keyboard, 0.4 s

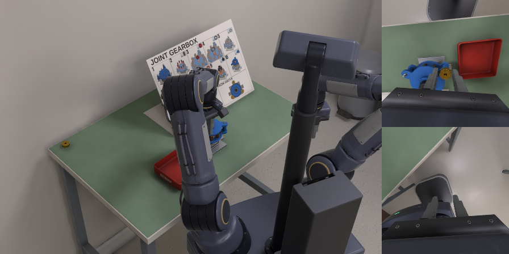R 377 1150 1276, 0 100 0, 99 0 15, 35. L 44 1171 1308, 0 100 0, -83 0 -56, 33. Base. Camera 1282, 0 66 75, 100 0 0

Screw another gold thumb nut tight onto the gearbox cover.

L> q46
